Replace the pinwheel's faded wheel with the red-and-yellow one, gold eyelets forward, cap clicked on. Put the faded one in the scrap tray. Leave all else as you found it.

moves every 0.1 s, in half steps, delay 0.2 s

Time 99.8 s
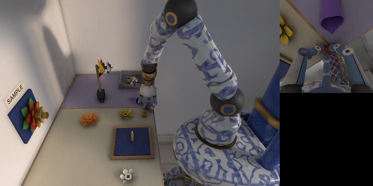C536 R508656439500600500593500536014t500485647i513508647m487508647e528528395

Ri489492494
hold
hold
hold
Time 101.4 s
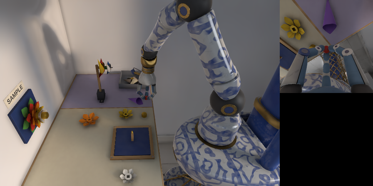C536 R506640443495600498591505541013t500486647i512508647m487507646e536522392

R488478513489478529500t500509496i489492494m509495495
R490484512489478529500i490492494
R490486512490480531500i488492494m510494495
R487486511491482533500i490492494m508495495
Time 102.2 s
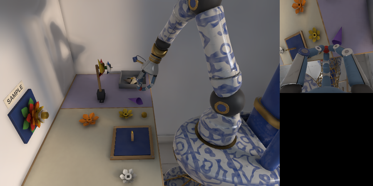C536 R499630448456587479564547561013t500486647i512507647m487507646e547521404

R482488515497492537500t500511495i486491492m511493494
R480490514499494539500t500512494i486490491m512493493
R478490516501498538500
R478490516503502537500
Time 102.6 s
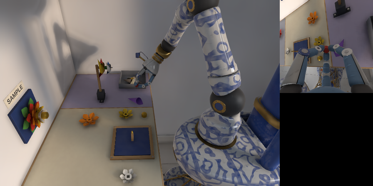C536 R494627451436571472544564563013t500486647i512507647m487507646e548524412

R476490515506504538500
R476492515509506537500
R475494513511506536500
R475494513513508536500
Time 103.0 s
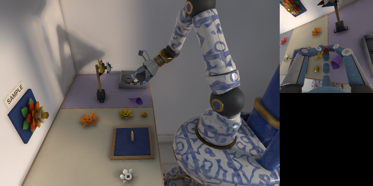C536 R489624455418552475525572565012t500486647i512507647m487507646e549528420

R476494515517508534500
R476496515518508532500
R473498514518510532500
R473498514520510531500
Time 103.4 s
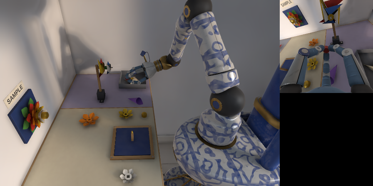C536 R483623458406531484510568572012t500486647i512507647m487507646e550533427

R473498514522508530500
R477498513520508527500t500510495i488491493m510494495
R481498511518508521500t500511494i487490492m511493493
R486498507514506516500t500509496i490492495m508495496
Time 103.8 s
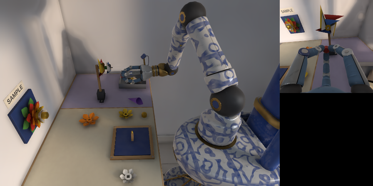C536 R477622462401510493501558582012t500486647i512507647m487507646e548540434

R491498503509502512500
R494500500i490492494
hold
R500500500
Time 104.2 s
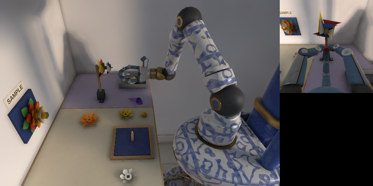C536 R474621463400500497497550587013t500485647i512507647m487507646e546545438

hold
hold
hold
hold
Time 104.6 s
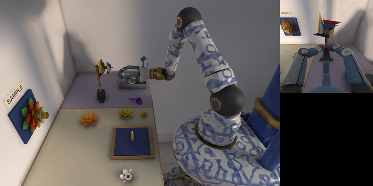C536 R474621463400500497497550587013t500485647i512507647m487507646e546545438

hold
R500488500
R500474500
R493460498
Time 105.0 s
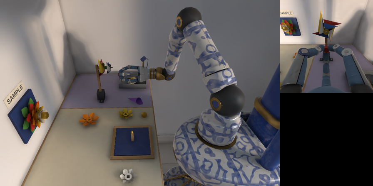C536 R474621463400500497497550587013t500485647i512507647m487507646e546545438

R485454499
R477464500500502500500
R473480501
R477492500
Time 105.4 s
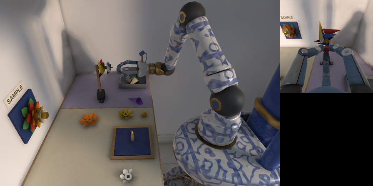C536 R471612463400500497498550587013t500485647i512507647m487507646e547540433

R482498498
R489498498
R494500500
R498500501
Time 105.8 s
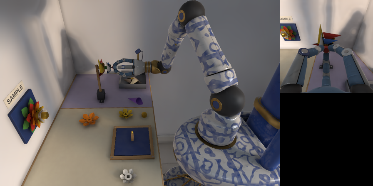C536 R467611463400500498498550587013t500485647i512507647m487507646e546538431

hold
hold
hold
R496500499t501511495i488491493m509494495
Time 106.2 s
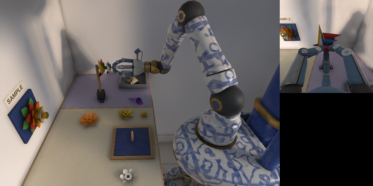C536 R466611463400500498498550587013t500485647i512507647m487507646e545539431

R494500500t501513493i485489490m513492493
R489500500t501514493
R487500500t501514493
R483500500t501514493i484488490m514492492
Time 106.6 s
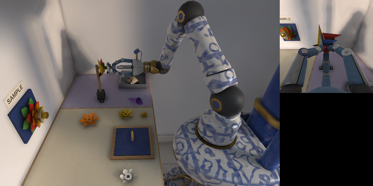C536 R465611463400500498498550587012t500486647i512507647m487507646e545539431

R478500499t501516491i483487488m517491490
R477500500t501518491i481486487m518490489
R477500500i478488485m520489487
Rt500518491
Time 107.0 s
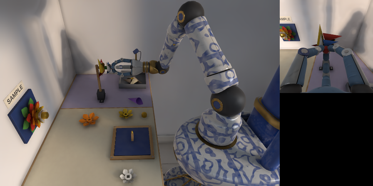C536 R464611463400500498498550587012t500485646i511506646m488506645e545539431

Ri479488486
R478500499
hold
hold
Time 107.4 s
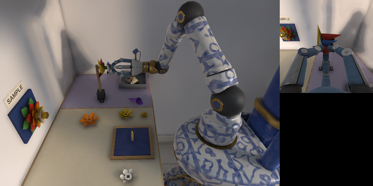C536 R464611463400500498498550587011t500485647i510506645m487505645e544539431

R487500498
R493500498
R499500498
R504498499
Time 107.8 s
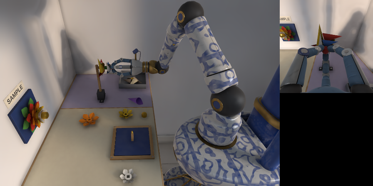C536 R464611463400500498498550587011t500485647i510506645m487505645e544539431

R504500499
Rt500516492i482489489m518491490
Rt500514493i484490490m516492491
Rt500516492i481488488m518491490
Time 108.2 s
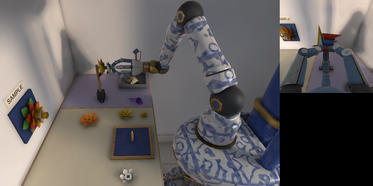C536 R465611463400500498498550587012t500485647i511507646m487506645e545539431

Rt500513494i485491491m514492492
Rt500504498i495497497m505497497
Rt500499500i501500500m499500500
Rt500499500i501501500m499501500
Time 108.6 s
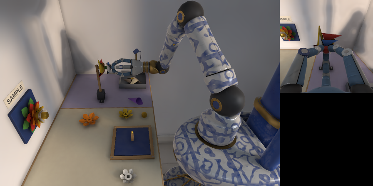C536 R465611463400500498498550587012t500485647i511507646m487506646e545539431

Rt500499500i501501500m499501500
Rt500498499i501501499m498501499
Rt500495499i506503499m495503500
Ri506503500m495503501
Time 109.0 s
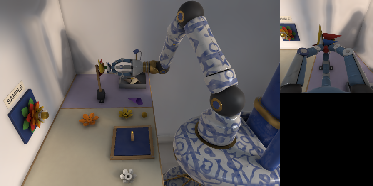C536 R465611463400500498498550587017t500482647i513508647m485507646e545539431

Rm497503501
hold
hold
R506498500
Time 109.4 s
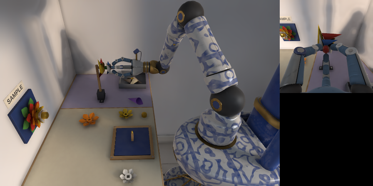C536 R465611463400500498498550587028t500478646i519511646m481510646e545539431

R517498500499500498500
R530498500500500494500
R542498499502500487500t500497500i503502500m497502500
R554494502500500477500t500491500i508504500m492505500
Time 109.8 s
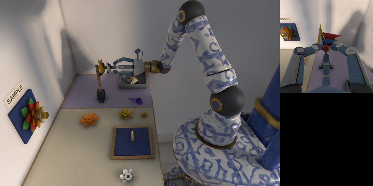C536 R467611463400501498499550586028t500478646i519511646m481511646e546538431

R558492500500498470500t500486500i512507500m488507500
R555490499500498466500t500484500i515508500m485509500
R551488500501498461500t500488500i511507500
R545486501501500463500i507504500
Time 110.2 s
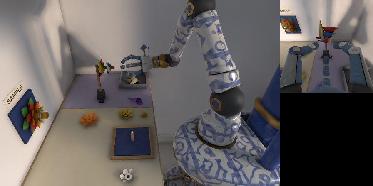C536 R479610463402519498508549587050t500466647i528516646m472516646e551531425

R537486501501500468500
R526488501500500477500
R515492501500500487500
R507496502500500494500
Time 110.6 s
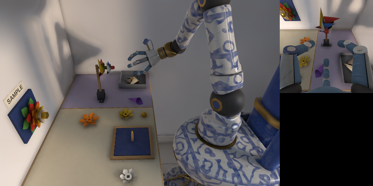C536 R489608464410543498520545587069t500457647i537521646m463521646e557522412

hold
hold
hold
hold
